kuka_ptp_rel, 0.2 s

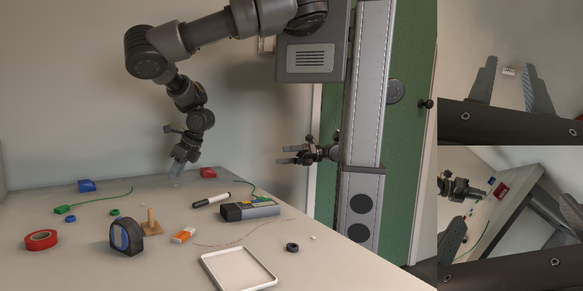R joints -60 10 -3 103 -16 45 -152, 137 -206 53, 93 37 -4, 27 -75 -60, 110. L joints 76 15 -122 111 -59 -54 -1, 457 123 42, 47 -4 -88, -8 -100 1, 31. Torso joints 835. Base. Camera 27 1042 342, 28 -94 -20, -96 -29 0

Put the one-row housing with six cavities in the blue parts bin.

R: PTP_REL {A1 -0.01, A2 -0.01, A3 -0.03, A4 0.00, A5 0.01, A6 0.00, A7 -0.05}
L: PTP_REL {A1 -1.55, A2 0.11, A3 -0.65, A4 -2.01, A5 3.45, A6 -0.65, A7 -3.73}
